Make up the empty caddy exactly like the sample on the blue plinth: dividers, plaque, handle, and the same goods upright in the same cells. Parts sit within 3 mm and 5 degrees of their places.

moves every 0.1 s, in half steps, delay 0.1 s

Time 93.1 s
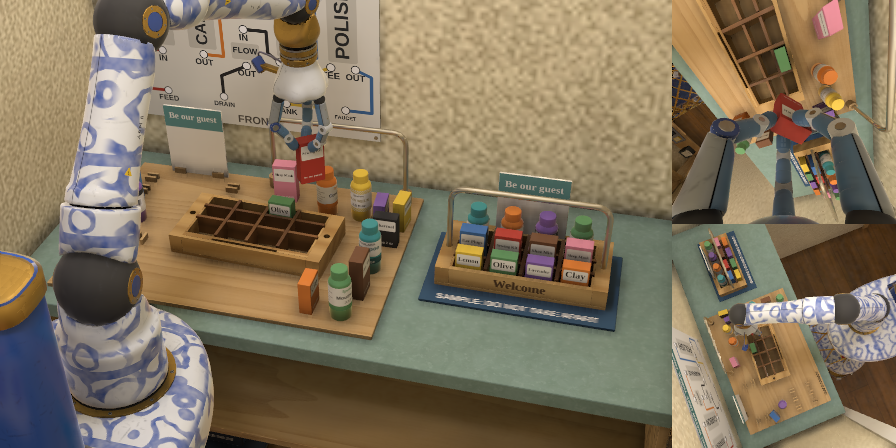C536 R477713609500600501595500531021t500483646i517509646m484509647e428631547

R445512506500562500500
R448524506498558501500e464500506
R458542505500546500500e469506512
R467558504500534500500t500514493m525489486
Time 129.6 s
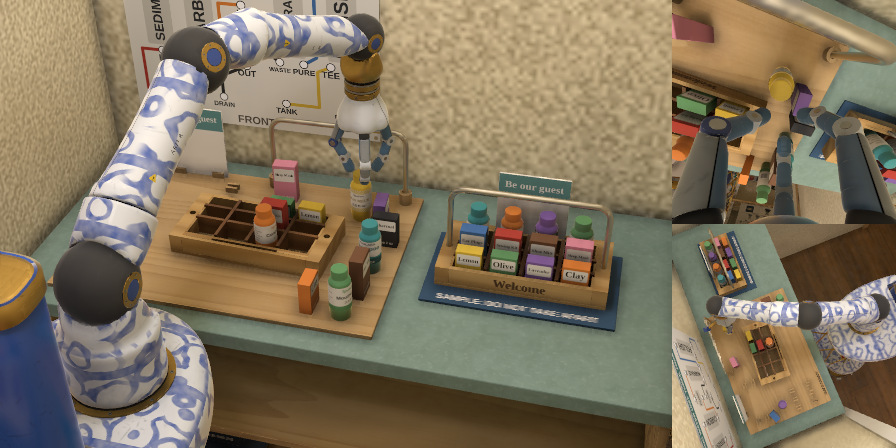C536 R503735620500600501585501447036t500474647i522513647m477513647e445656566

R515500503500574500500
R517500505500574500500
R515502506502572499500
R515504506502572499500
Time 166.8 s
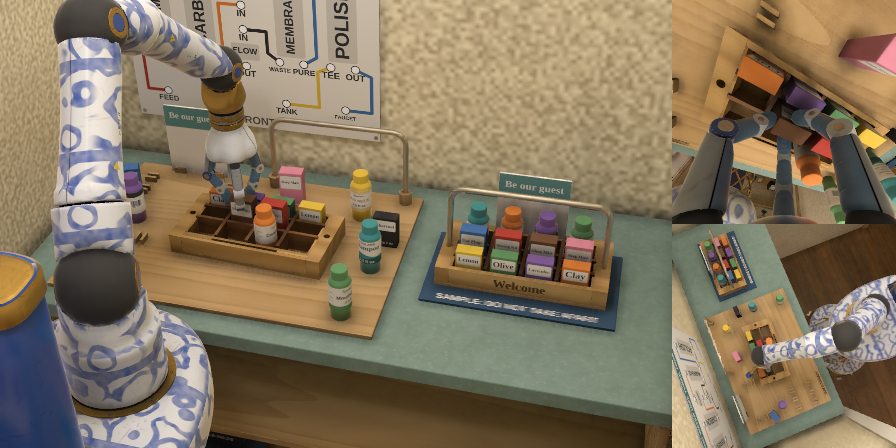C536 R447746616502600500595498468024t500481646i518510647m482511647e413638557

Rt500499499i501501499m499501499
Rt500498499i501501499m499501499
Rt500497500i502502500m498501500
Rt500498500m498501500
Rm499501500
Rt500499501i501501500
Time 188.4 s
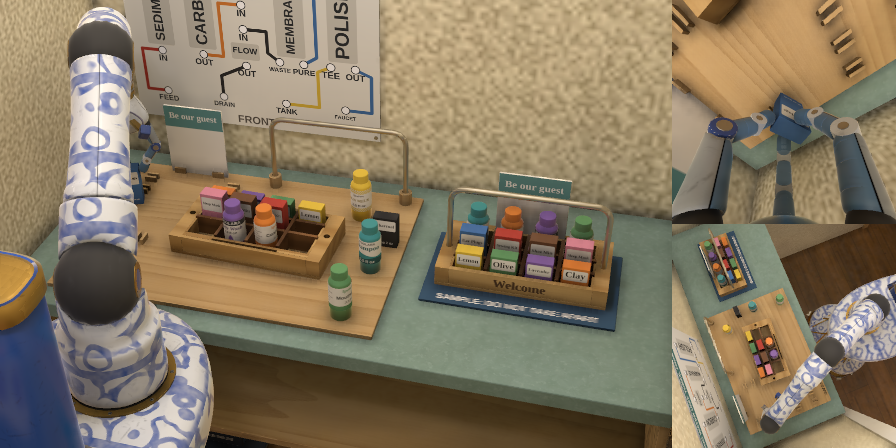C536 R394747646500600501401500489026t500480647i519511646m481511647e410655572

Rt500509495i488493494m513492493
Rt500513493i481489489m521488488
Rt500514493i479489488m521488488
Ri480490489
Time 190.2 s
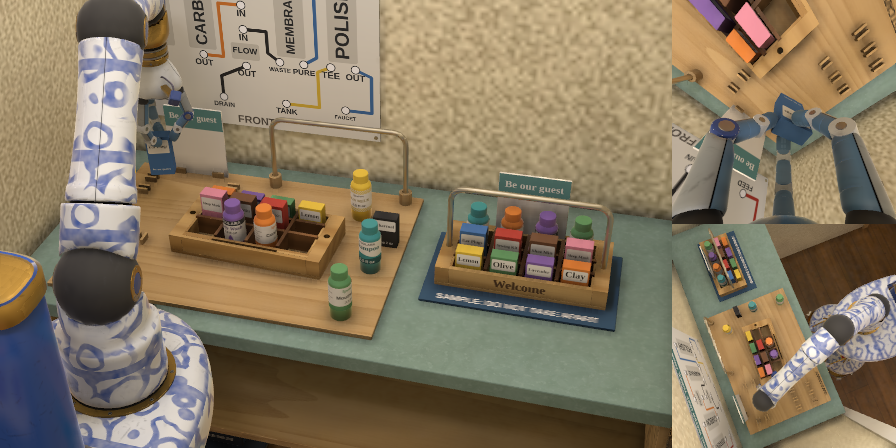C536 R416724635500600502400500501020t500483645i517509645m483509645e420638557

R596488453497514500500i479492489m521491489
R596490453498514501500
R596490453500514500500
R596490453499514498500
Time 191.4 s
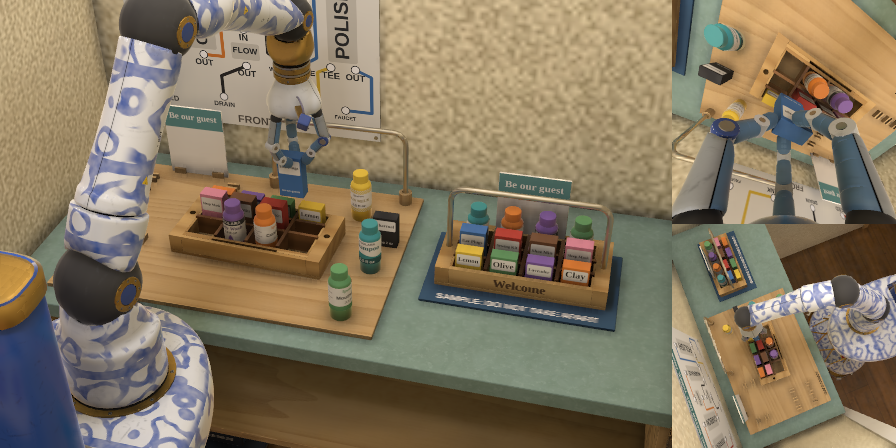C536 R477720606499600502405499531020t500484645i517509645m483510646e439630539

R506512498
hold
hold
hold
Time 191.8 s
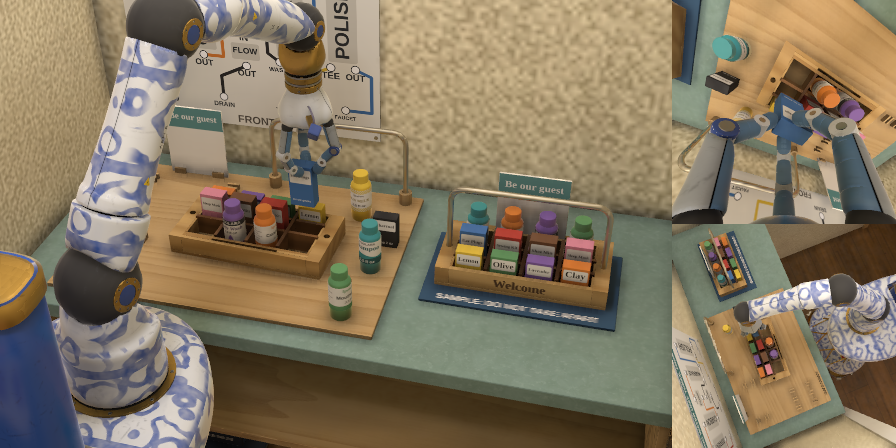C536 R480723604500600501405500532020t500484645i517509645m483510646e441630540

Rt500512494i479492489m522491488
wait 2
R499510498501498502500
R499522498503498503500
R500538497
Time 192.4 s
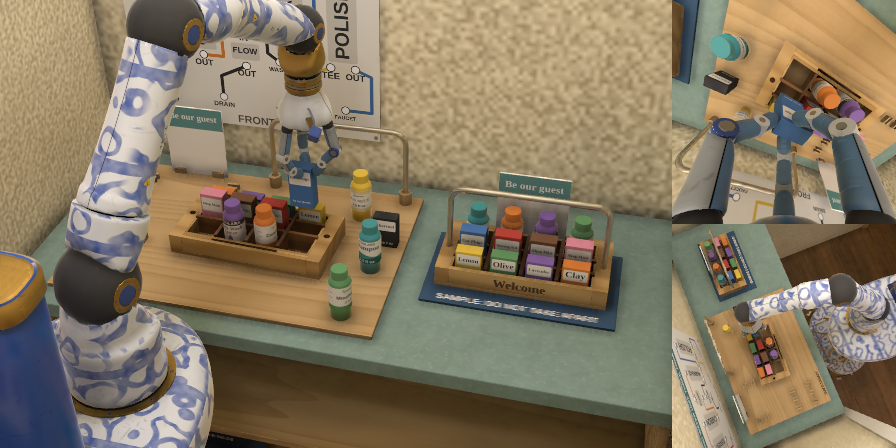C536 R479724604499600502405499531020t500484645i517509645m483510646e441630540

R502552499501500502500
R500556500
R499556498
R500550500
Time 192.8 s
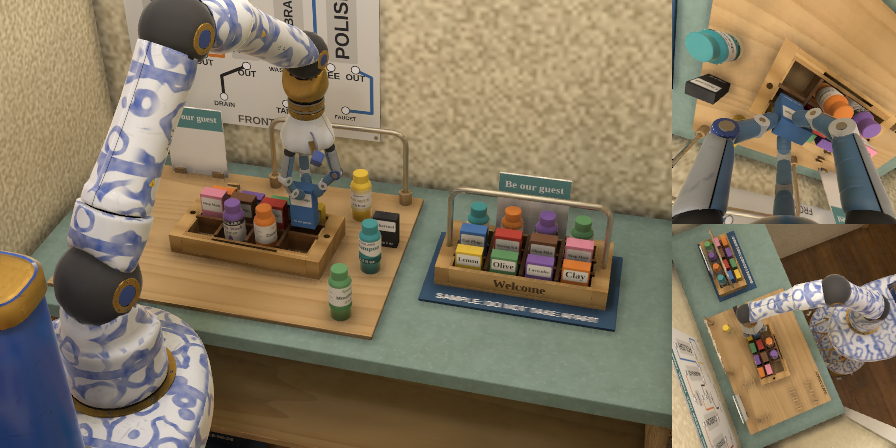C536 R479736604498600502405497531020t500484645i517509645m483510646e444633542

R500544500i478493488
R500532500e500512516
R499520498
R499510498
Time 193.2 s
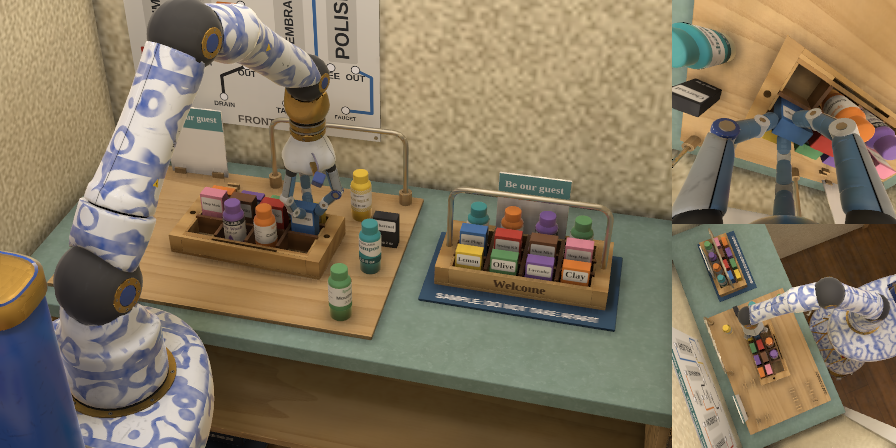C536 R479745604498600502405497531020t500484645i517510645m483510646e445636546

hold
R500500500
Ri478492488m523492487
Rt500508496i483494492m518493491
Rt500503499i494498498m506498498
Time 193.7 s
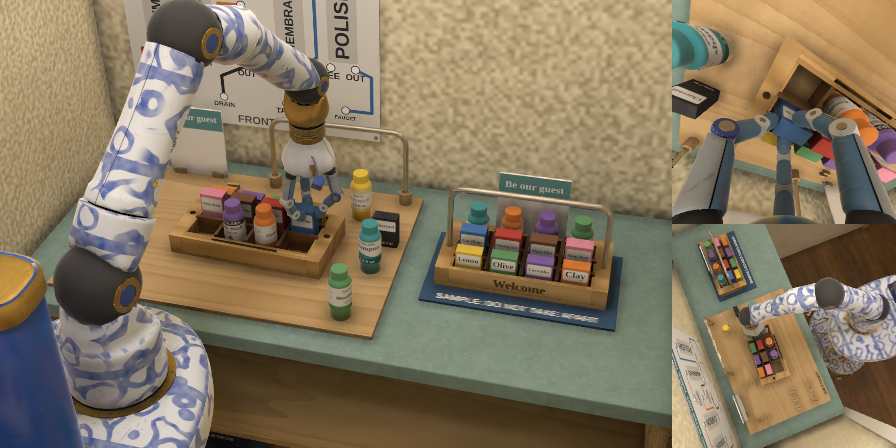C536 R479745604498600502405497531020t500484645i517510645m483510646e445637546

Rt500499500i500501500m499500500
Rt500499500i501501500m499500500
Rt500498500i501501500m499501500
Rt500498500i501501500m499501500
Ri501501500
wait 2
Rt500498500
Rt500497500
Rt500496501i501500500m499501500
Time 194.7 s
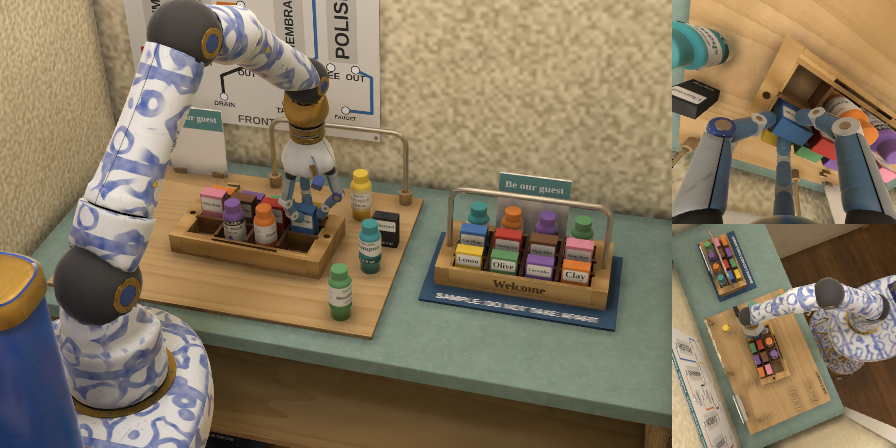C536 R479745604498600502405498531028t500480645i520512646m480511646e445637546

Rt500497501
R500496500t500496501i503501501m497502501
R500484500m498501500
R502468499500504500500
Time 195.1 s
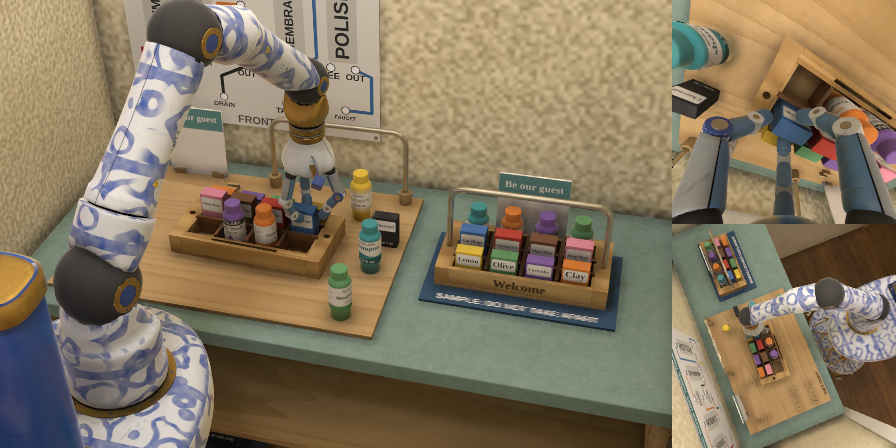C536 R479745604498600502405498531032t500476646i521512646m479512646e445637546

R511458494498522501500i501501500
R520458489497542500500
R526468487497558500500
R529482485498568501500
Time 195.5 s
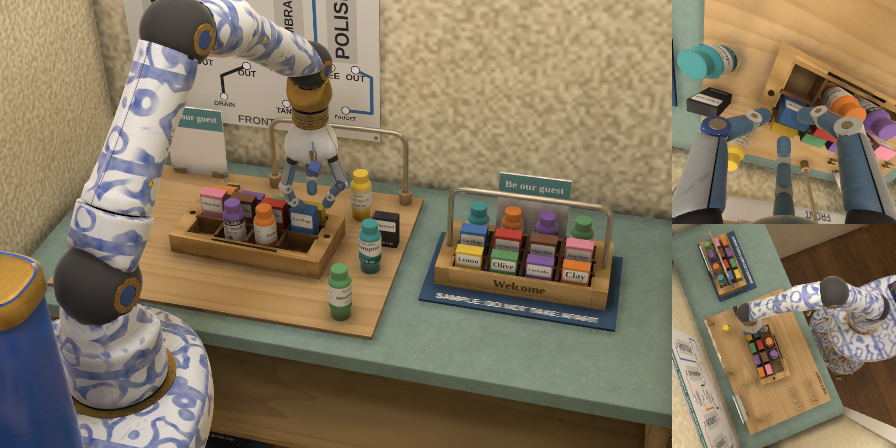C536 R482737603499600502412498547036t500474647i523513647m477513646e443634544

R530492483498568501500
R532494482499570498500
R530494483499568498500
R529494482497568500500
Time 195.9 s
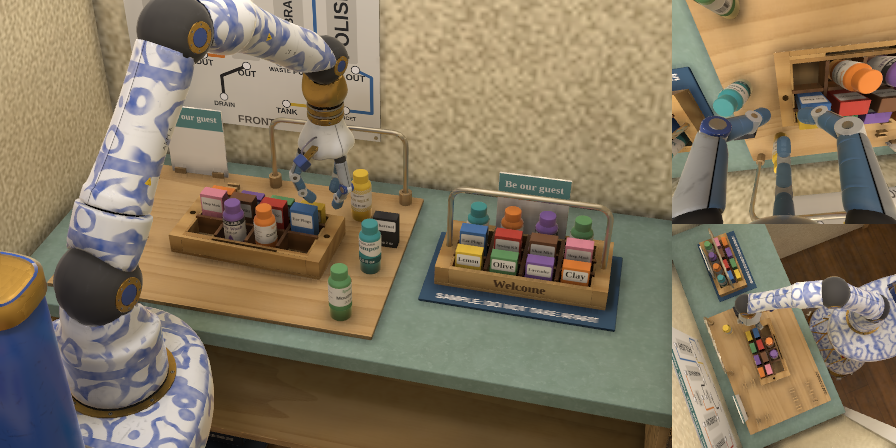C536 R488734599499600502448498585036t500474647i523513647m477513646e443634544

R529494482497570500500
R530494483499570498500
R530492483499568498500
R532494482499568498500
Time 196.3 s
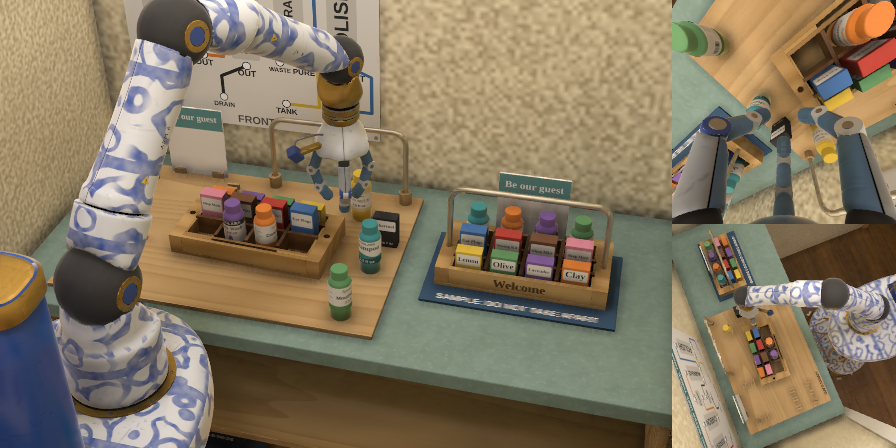C536 R495733596500600501499499600036t500474647i523513647m477513646e443634545

R530496483500568500500
R529496485500566500500
R524502486499558498500
R520510486499548498500
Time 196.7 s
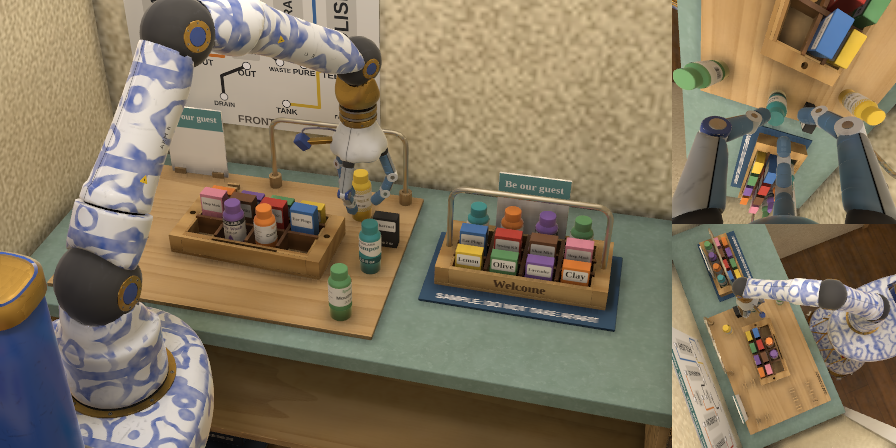C536 R502732592500600501549499587036t500474647i523513647m477513646e443636546

R514516492499534498500
R509516495500518500500
R503512497500508500500
hold
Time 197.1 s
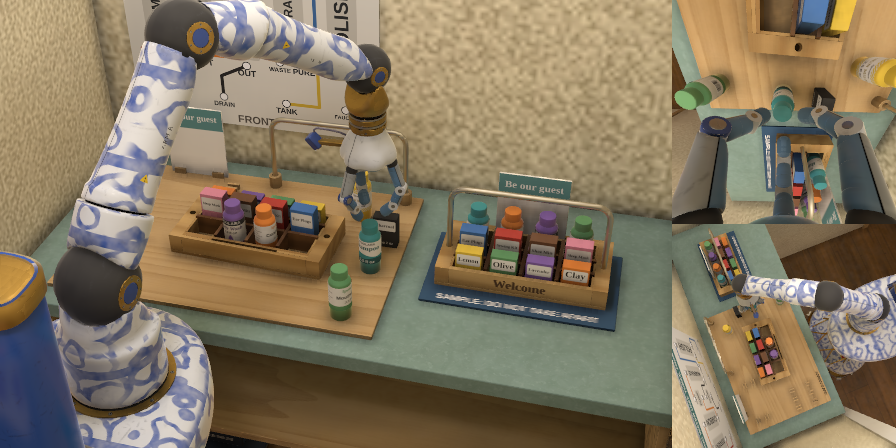C536 R505735590500600500571500571036t500474647i523513647m477513646e444638548

hold
hold
hold
R500508500
R499520498502498499500
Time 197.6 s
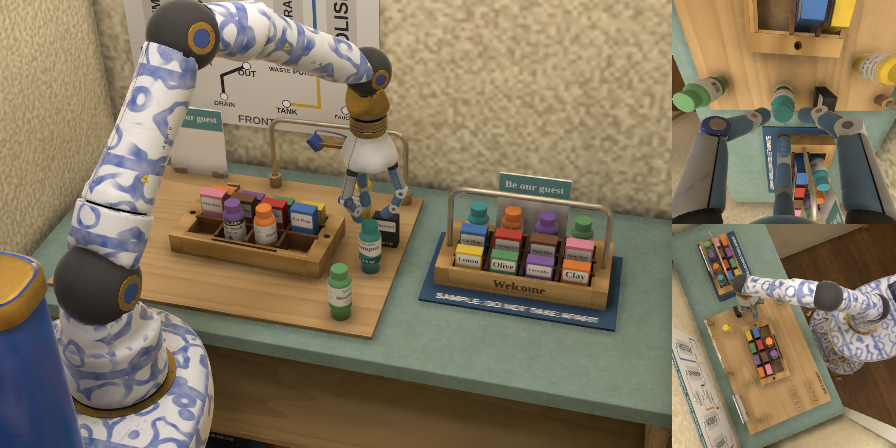C536 R505735590500600500572500570036t500474647i523513647m477513646e444638548

R499528498
R499528498
R499524498
R500518500
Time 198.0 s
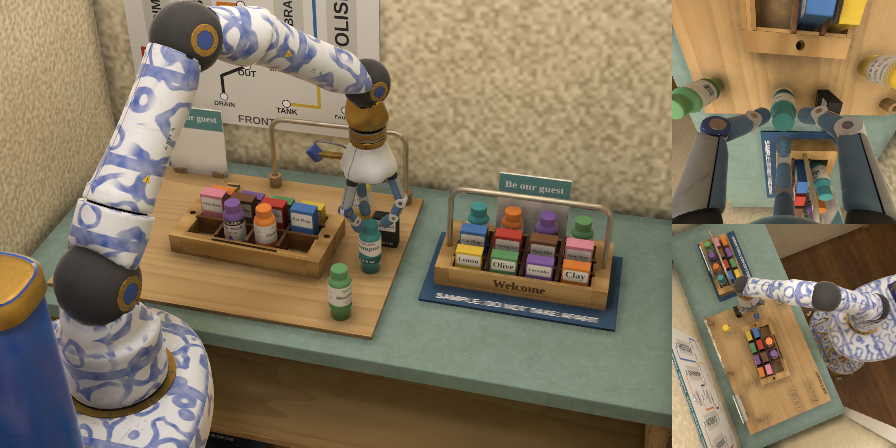C536 R505741589501600501571499570036t500474647i523513647m477513646e445639549

R500508500
hold
hold
Rt500505500i496497500m504498500
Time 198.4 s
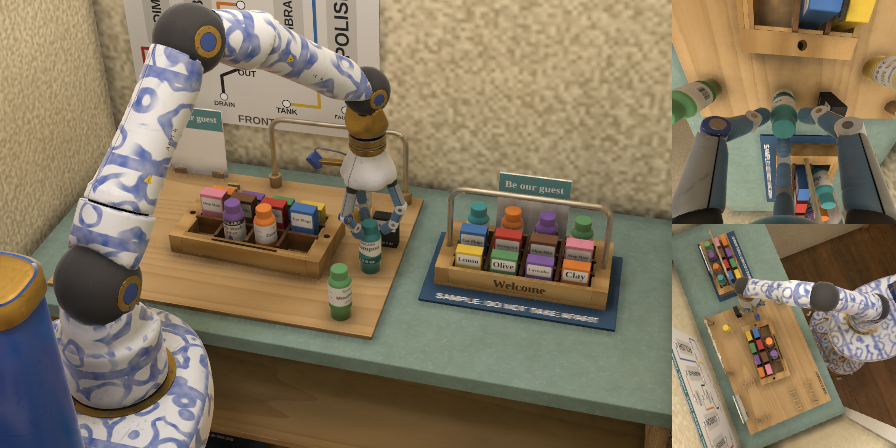C536 R505743589501600501571499570036t500474647i523513647m477513646e446640550

hold
Rt500505500i496498500m504498500
Rt500505500i495498500m504498500
Rt500505500i496498500m504498500
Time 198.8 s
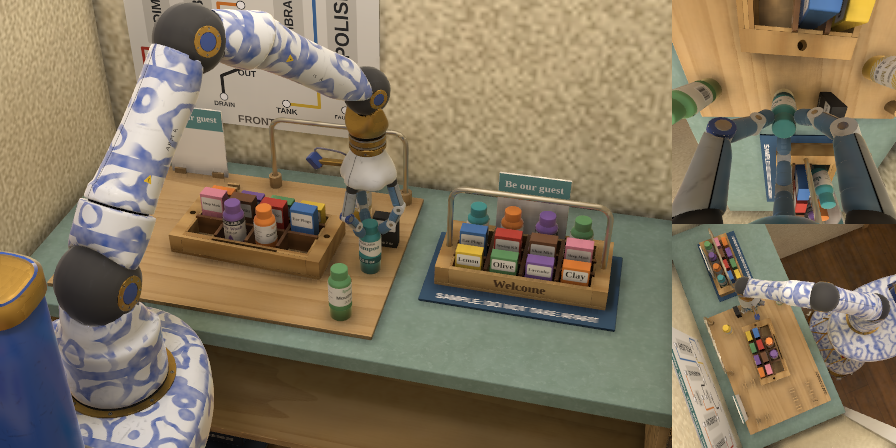C536 R505743589501600501571499570027t500479647i519511647m481511646e446640550

Rt500501500i498499500m500500501
Rt500506497i492495496m507496496
Rt500512494i485491492m515491492
Rt500517491i480488487m520488487
Rt500516492i480489488m519489488
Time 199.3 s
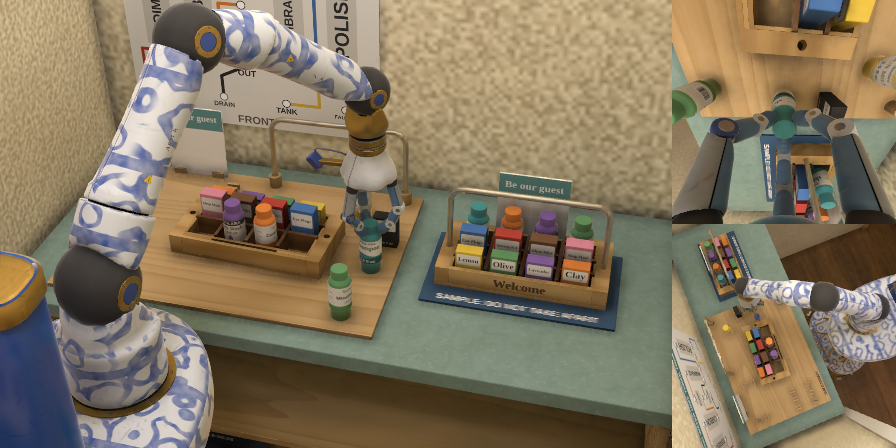C536 R505743589501600501571499570022t500482646i517510646m483510646e446640550

Ri481489489m519489489
Rt500515493
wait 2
R500484500
R498464501
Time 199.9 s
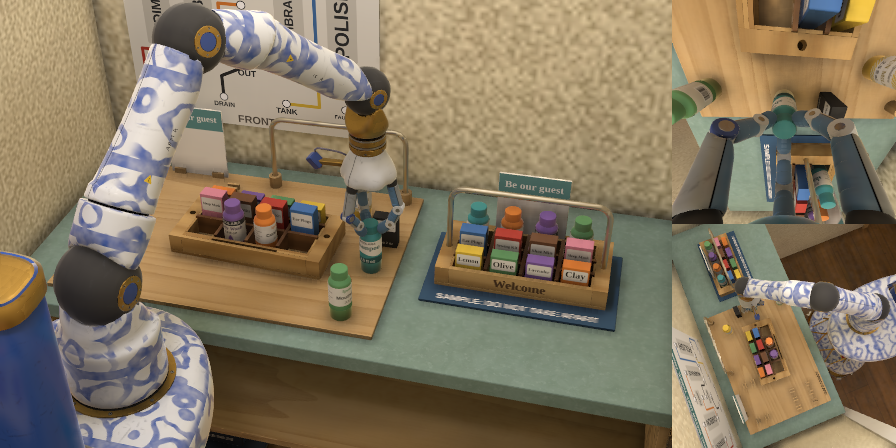C536 R505743589501600501571499570021t500482646i516510646m483510646e446640550

R496440501
R493422501
R483412504500502500500
R471412505
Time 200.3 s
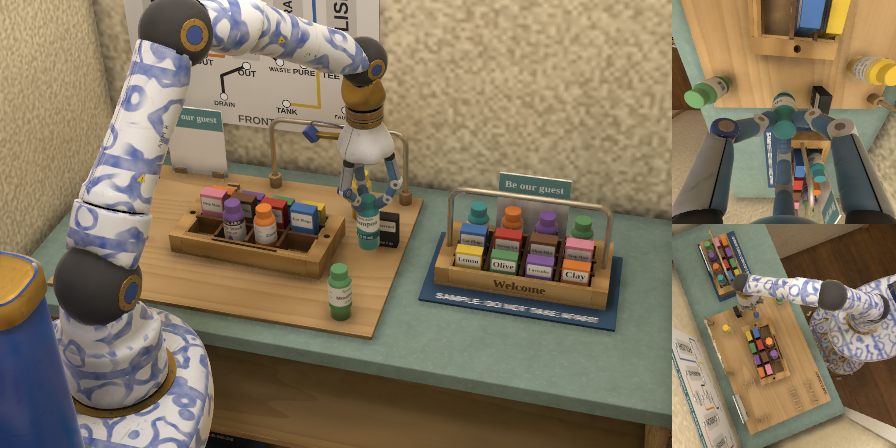C536 R503728590501600501571498570021t500482646i516509646m483510646e443635546

R449426510498502501500
R432444514
R419472517498504501500
R413500516
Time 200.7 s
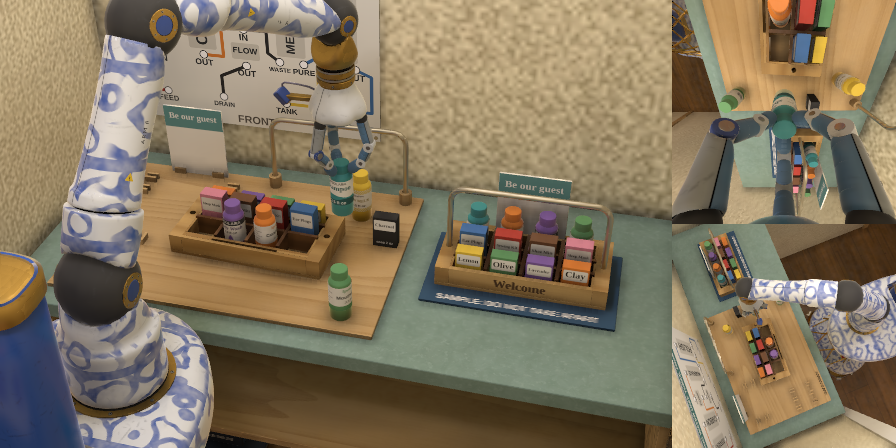C536 R491714592501600501572498569021t500482646i516509646m483510646e434629540

R422528514501504502500
R439546511
R462556507498502501500e485506517
R478558505
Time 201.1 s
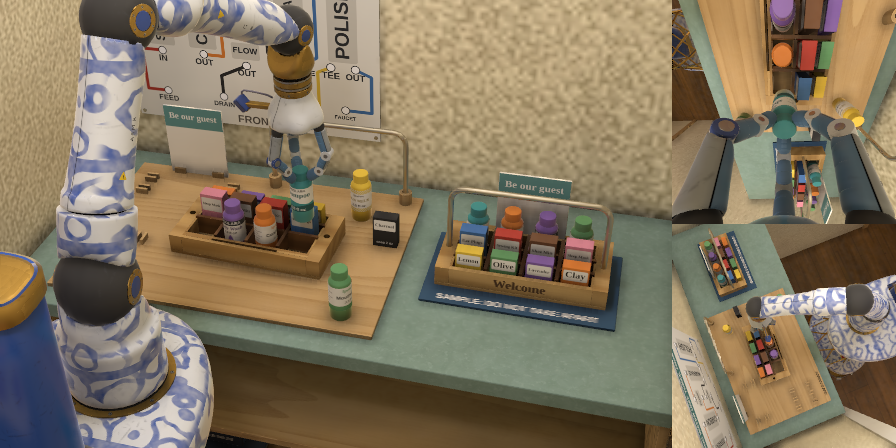C536 R475721595501600501574498567021t500482646i516509646m483510646e427626537

R490544503
R497528500
R500512497
R502502499
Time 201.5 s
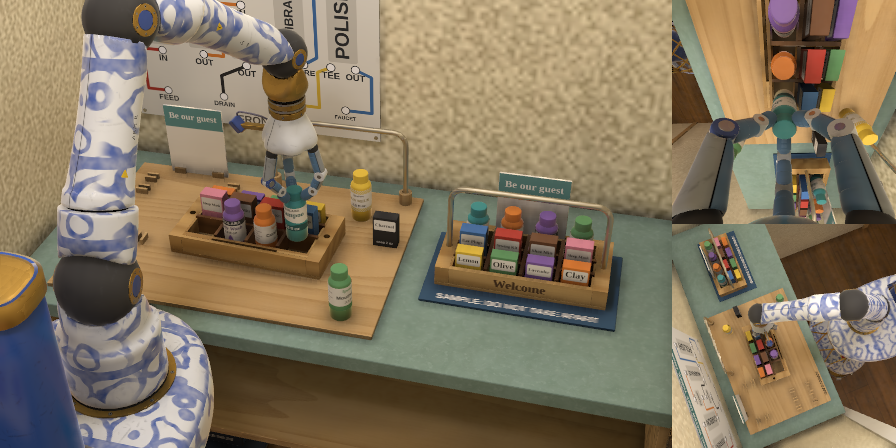C536 R473730596501600501574499567021t500482646i516509646m483510646e427628541

hold
hold
hold
R499512498
R497528497501502502500
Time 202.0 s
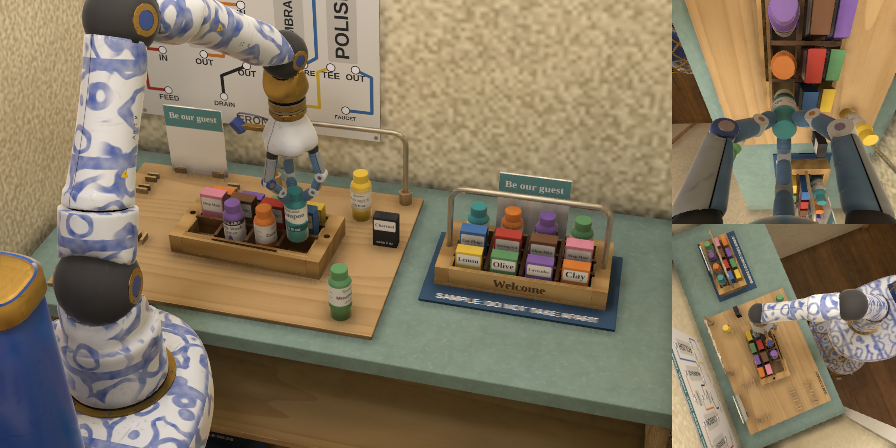C536 R474730595501600501574499567021t500482646i516509646m483510646e427628542

R497538497
R499540498
R500536500
R500526500
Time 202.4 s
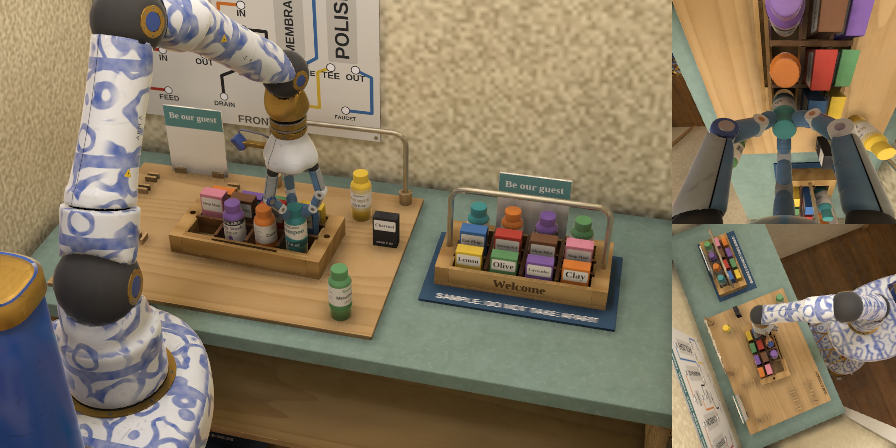C536 R473739595500600501575499566021t500482646i516509646m483510646e428630545

R500512500
R500502500
hold
hold
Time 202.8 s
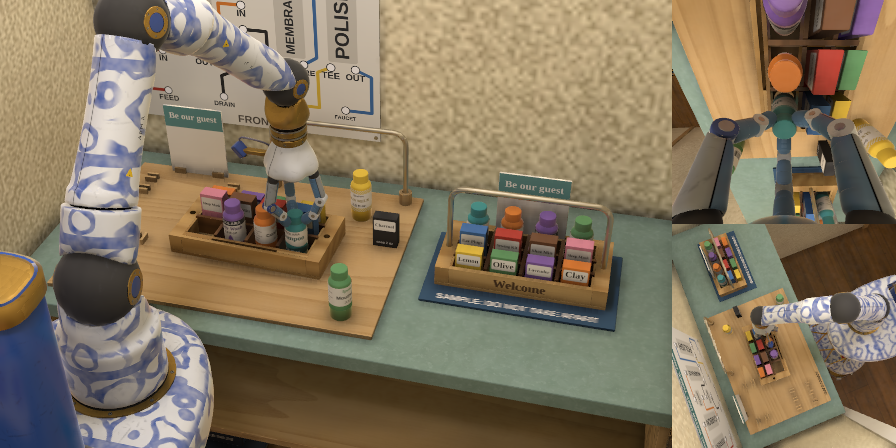C536 R473742595500600501575499566021t500482646i516509646m483510646e429631546

R500500500t500508496i490495495m510494495
Rt500501500i499500500m501500500
Rt500499500i501500500m499500500
Rt500498500i501501500m499501500
Rt500498500i501501500m499501500
Rm499501500
Ri501500500
hold
Rm501499500
Rt500498500m500499500
Ri501501500m499500500
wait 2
R500482500t500497500i503502500m497502500
